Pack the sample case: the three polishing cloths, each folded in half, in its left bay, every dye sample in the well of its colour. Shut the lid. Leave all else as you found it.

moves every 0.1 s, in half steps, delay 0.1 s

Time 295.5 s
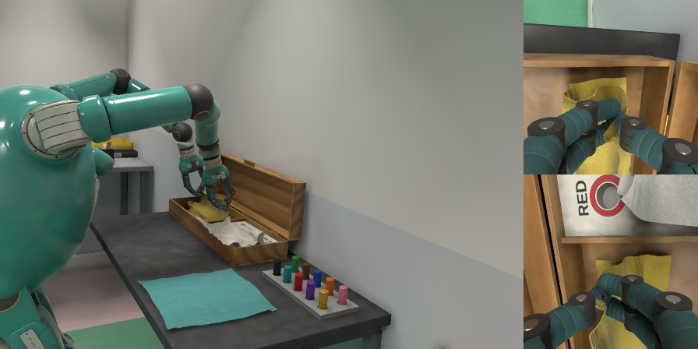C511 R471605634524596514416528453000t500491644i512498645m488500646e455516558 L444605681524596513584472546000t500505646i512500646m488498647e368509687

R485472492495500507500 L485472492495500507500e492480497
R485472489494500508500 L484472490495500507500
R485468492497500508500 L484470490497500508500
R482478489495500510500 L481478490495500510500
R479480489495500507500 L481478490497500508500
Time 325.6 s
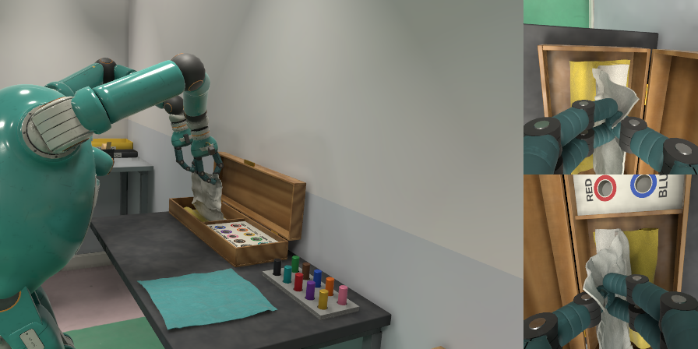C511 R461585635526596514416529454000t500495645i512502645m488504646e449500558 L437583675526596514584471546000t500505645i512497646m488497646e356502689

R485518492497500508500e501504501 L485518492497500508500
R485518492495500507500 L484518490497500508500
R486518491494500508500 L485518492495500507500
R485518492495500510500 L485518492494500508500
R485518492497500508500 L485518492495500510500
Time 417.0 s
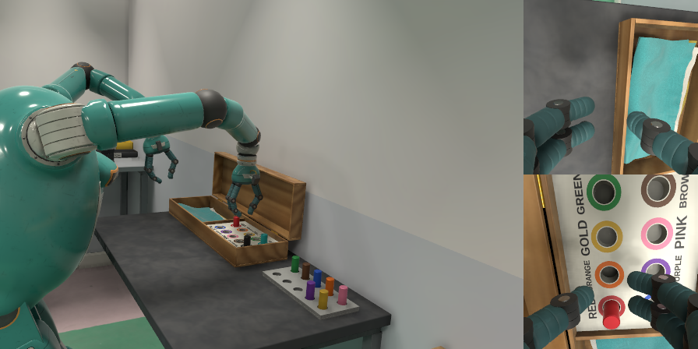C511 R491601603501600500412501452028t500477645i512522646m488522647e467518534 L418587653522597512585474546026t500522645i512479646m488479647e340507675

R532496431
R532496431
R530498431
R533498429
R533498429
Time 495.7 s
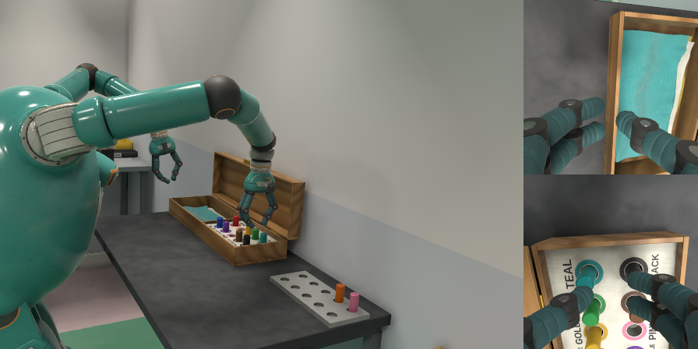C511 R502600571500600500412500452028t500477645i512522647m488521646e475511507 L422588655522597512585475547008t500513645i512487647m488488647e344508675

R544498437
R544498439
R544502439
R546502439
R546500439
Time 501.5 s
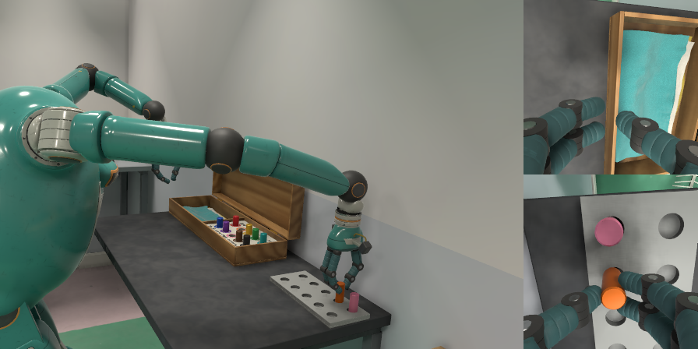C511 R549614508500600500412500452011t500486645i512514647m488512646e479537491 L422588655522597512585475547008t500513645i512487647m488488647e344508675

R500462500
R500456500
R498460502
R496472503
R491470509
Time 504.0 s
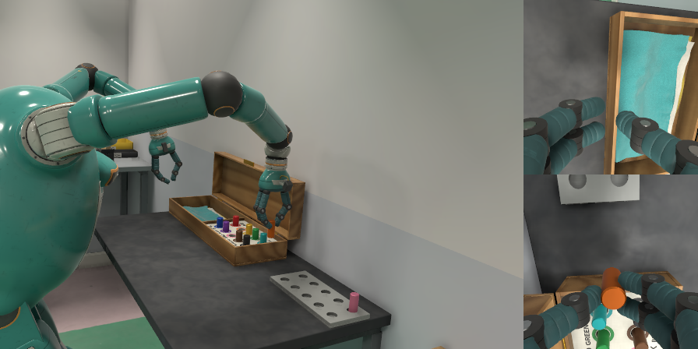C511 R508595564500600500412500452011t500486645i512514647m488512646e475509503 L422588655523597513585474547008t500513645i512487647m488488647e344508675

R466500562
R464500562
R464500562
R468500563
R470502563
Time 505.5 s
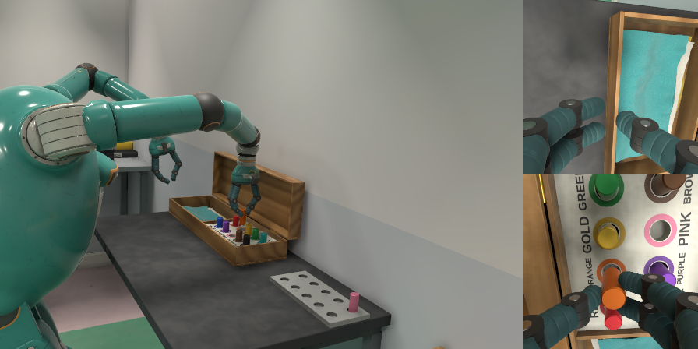C511 R489604609500600500412500452011t500486645i512514647m488512646e463523543 L422588655523597513585474547008t500513645i512487647m488488647e344508675

R500512502
hold
hold
hold
R500504500
R498508502
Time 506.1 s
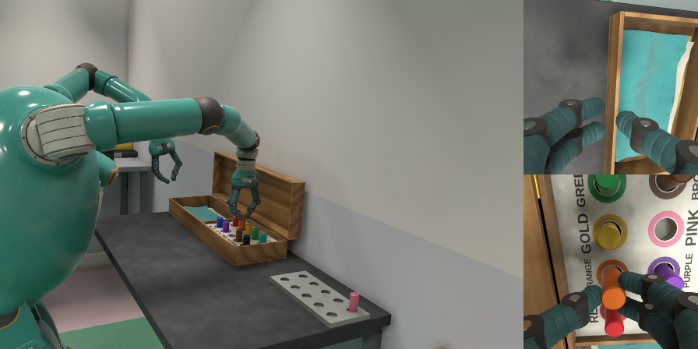C511 R489606610501600500412501452011t500486645i512514647m488512646e463524543 L422588655523597513584474547008t500513645i512487647m488488647e344508675

R498510502
R500510500
R500512500
R500514500
R500514500
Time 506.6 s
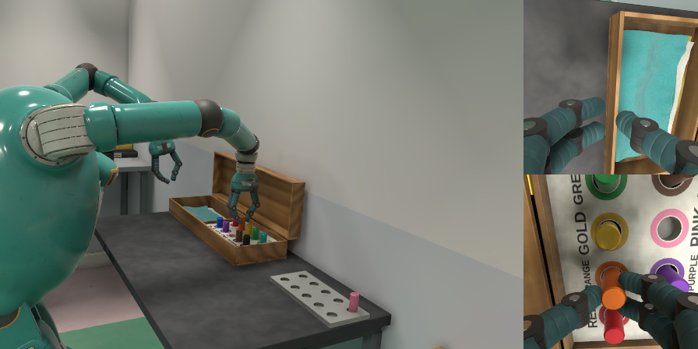C511 R489609610501600500412501452011t500486645i512514647m488512646e463527544 L422588655523597513584474547008t500513645i512487647m488488647e344508675

R500514500
R500512500
R500508500
hold
hold
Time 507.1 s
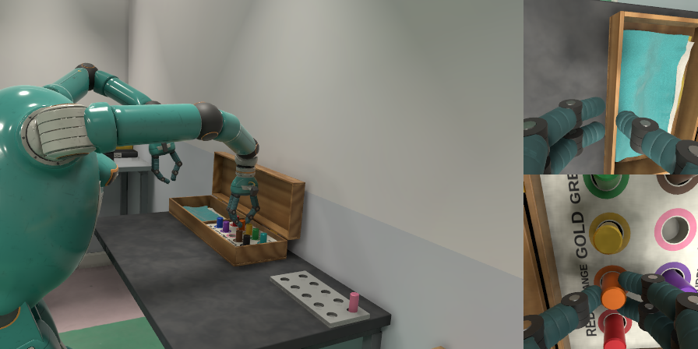C511 R489611610501600500412501452011t500486645i512514647m488512646e462528544 L422588655523597513584474547008t500513645i512487647m488488647e344508675

R500502500500500502500t500504499i500496499m500498499
Rt500501500i500500501m500500501
Rt500498500i500502500m500502500
Rt500497500i500503500m500503500
Rt500496499i500504499m500504499
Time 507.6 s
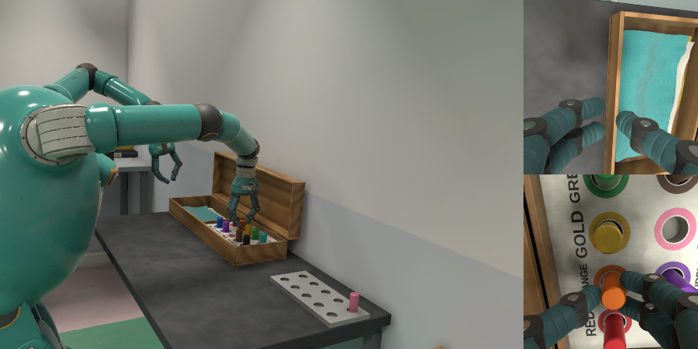C511 R489611610500600500412500452015t500483646i512516647m488513647e462529544 L422588655523597512585474547008t500513645i512487647m488488647e344508675

Rt500493500i500507500m500508500
Rt500495500i500505499
hold
Rm500503500
hold
hold
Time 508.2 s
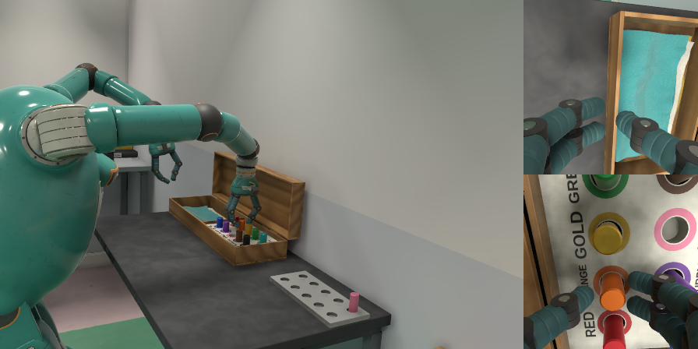C511 R489611610500600500412500452028t500477646i512522646m488522647e462529544 L422588655523597513584474547008t500513645i512487647m488488647e344508675

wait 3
R500490500
R500478498
R501464488
R505458474
R516464450
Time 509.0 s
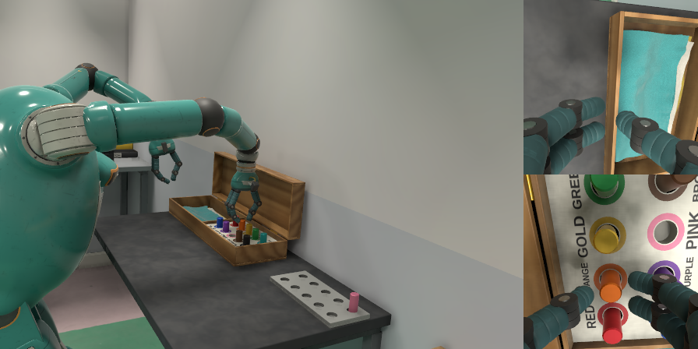C511 R489605607500600500412500452028t500477646i512522646m488522647e464523541 L422588655523597512584474547008t500513645i512487647m488488647e344508675

R524476430
R528486419
R530490417
R532494415e522472430
R532496415500500498500
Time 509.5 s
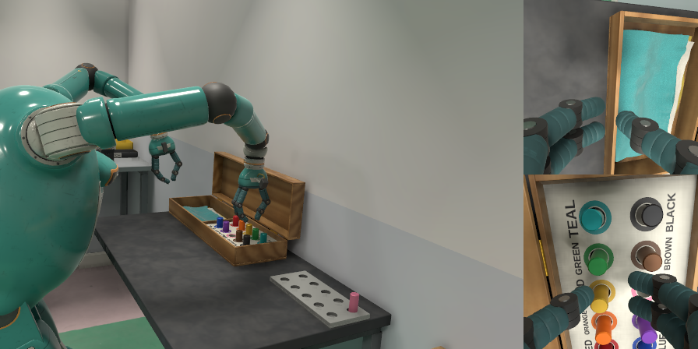C511 R497601586500600501412500452028t500477646i512522646m488522647e472514521 L422588655523597512584474547008t500513645i512487647m488488647e344508675

R532498417
R536496422500500496500
R540498422500500496500
R544498423502500496500
R545500423502500496500
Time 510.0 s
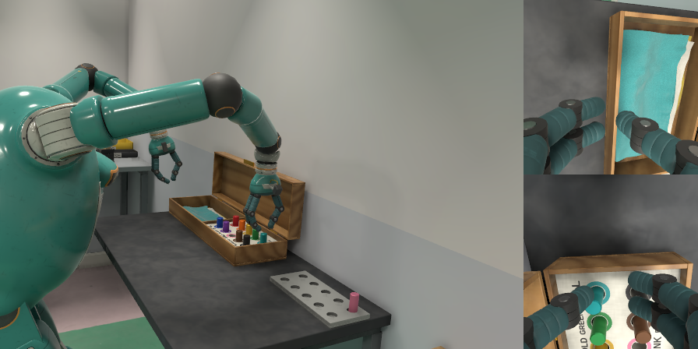C511 R507600564503600502412504452028t500477646i512522646m488522647e475510502 L422588655523597512584474547008t500513645i512487647m488488647e344508675

R544500423503500494500
R544500423503500492500
R543500425503500490500
R543502425505500491500e493496443
R543502425505500491500
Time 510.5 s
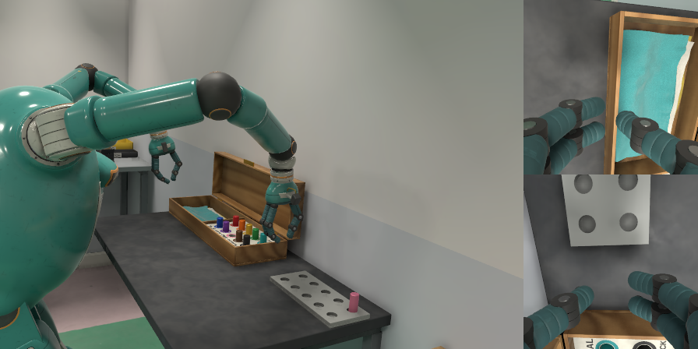C511 R519600544510599506413511452028t500477646i512522646m488522647e475510485 L422588655523597512584474547008t500513645i512487647m488488647e344508675

R545500423505500491500
R545502423505500491500
R547500425505500491500
R547502427505500491500
R547502427505500491500
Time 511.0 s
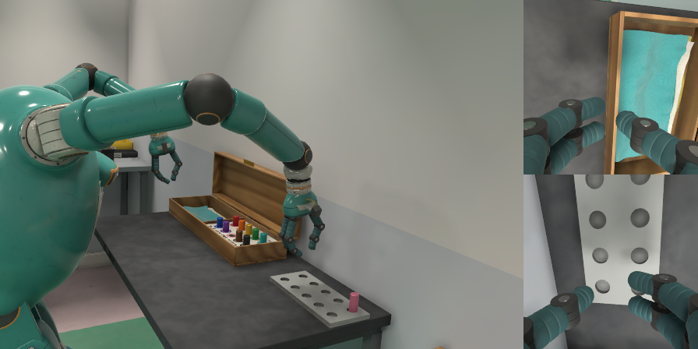C511 R531600523518598511414521453028t500477646i512522646m488522647e472512470 L422588655523597512584474547008t500513645i512487647m488488647e344508675

R545502425503500492500
R547502423503502492500
R547504423505502491500e491508473
R547504423505500491500e493512475
R549504427503500492500
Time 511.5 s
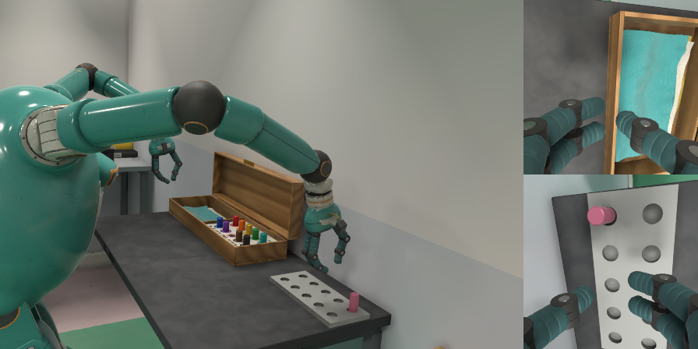C511 R544601503526596514416529454028t500477646i512522646m488522647e469515461 L422588655523597512585474547008t500513645i512487647m488488647e344508675

R551506430503500492500
R552510432505500493500
R556522436503500494500
R557534444
R541544463
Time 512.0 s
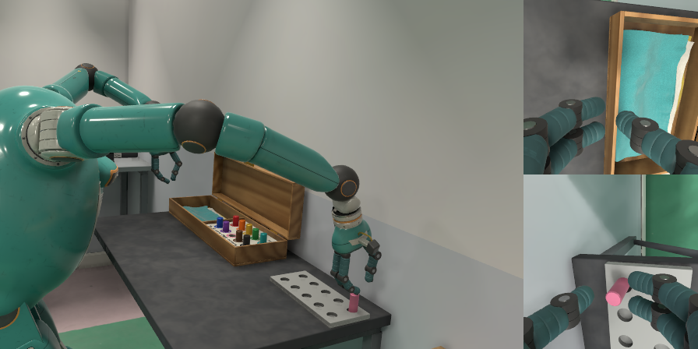C511 R558606485530594517418534455028t500477646i512522646m488522647e472526462 L422588655523597513584474547008t500513645i512487647m488488647e344508675

R520546480
R507538493
R502530498
R500516500
R500506500
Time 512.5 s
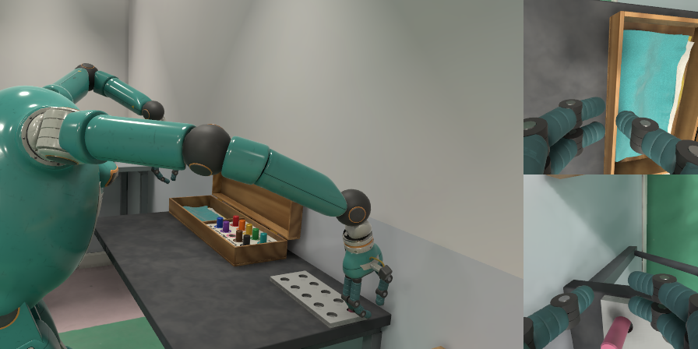C511 R561615482530594517418534454028t500477646i512522646m488522647e474534466 L422588655523597513584474547008t500513645i512487647m488488647e344508675

hold
hold
R498508500
R498516500
R496524502
R496526502
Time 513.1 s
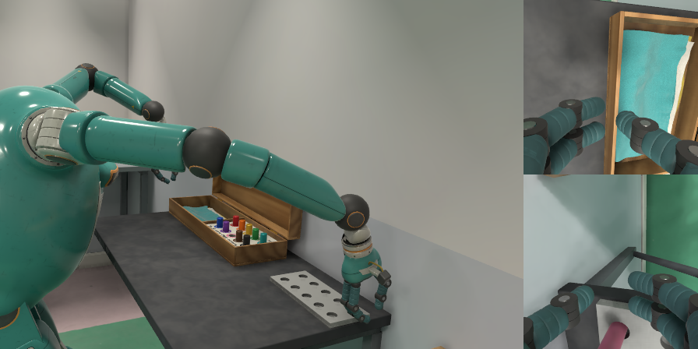C511 R560618482530594517418534454028t500477646i512522646m488522647e474536466 L422588655523597512584474547008t500513645i512487647m488488647e344508675

R496526502
R496520500
R496510503
R495504505
R495500511
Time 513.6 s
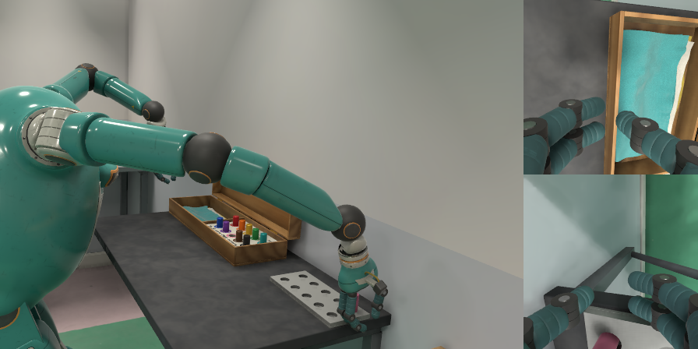C511 R559622483530594517418534454028t500477646i512522646m488522647e474537466 L422588655523597513585474547008t500513645i512487647m488488647e344508675

R490500515
R489498521
R487498523
R487500525
R487500525 L500500500
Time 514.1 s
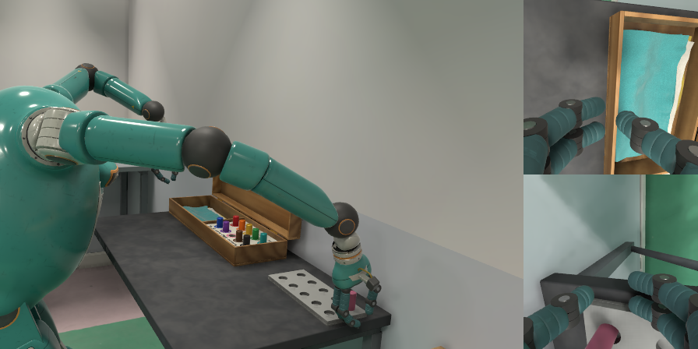C511 R556622488530594516418534454028t500477646i512522646m488522647e473534465 L422588655523597513585474547008t500513645i512487647m488488647e344508675

R487500523m500499500
R490500519
R492500515
R495500511
Re501492506
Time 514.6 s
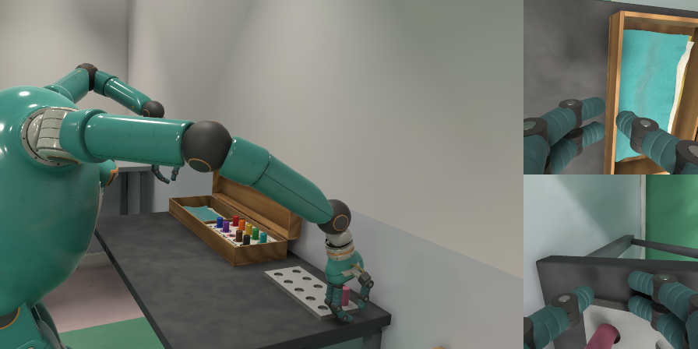C511 R554622493530594517418534454028t500477646i512522646m488522647e473532465 L422588655523597513584474547008t500513645i512487647m488488647e344508675

hold
hold
hold
R500494498
R502486496
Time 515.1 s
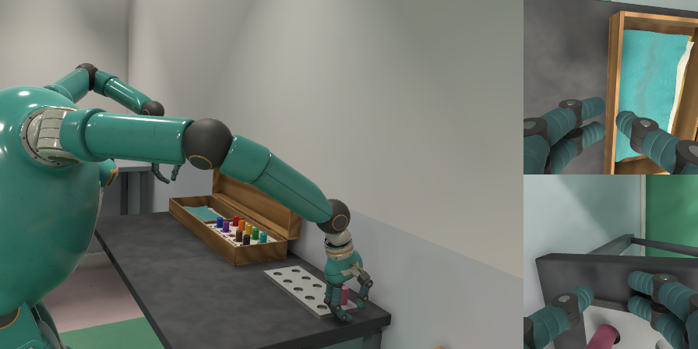C511 R554622493530594517418534454028t500477646i512522646m488522647e473531466 L422588655523597513585474547008t500513645i512487647m488488647e344508675

R502476496498500504500
R504466498497500506500
R504456502495500511500
R501452506492500515500
R500458516490500519500
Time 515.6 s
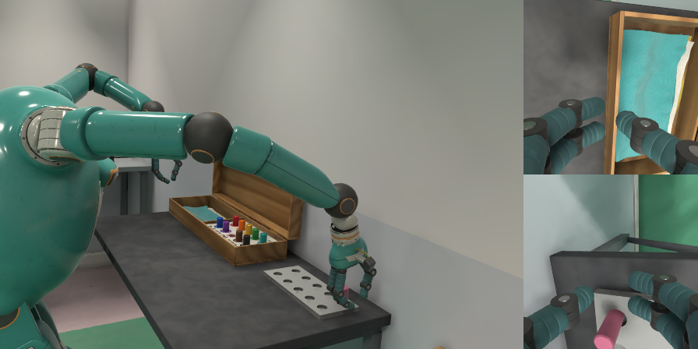C511 R554612493523596513415526453028t500477646i512522646m488522647e474527468 L422588655523597513584474547008t500513645i512487647m488488647e344508675

R497468522487500521500
R494478534487500521500
R491486541489500521500
R489496541492500517500
R490506533492500513500
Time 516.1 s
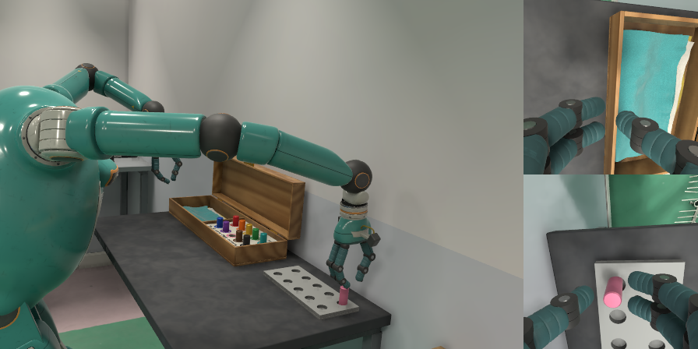C511 R552607502505600503412506452028t500477646i512522646m488522647e478531485 L422588655523597513585474547008t500513645i512487647m488488647e344508675

R493510523495500509500
R496510518497500506500
R497506508
hold
hold
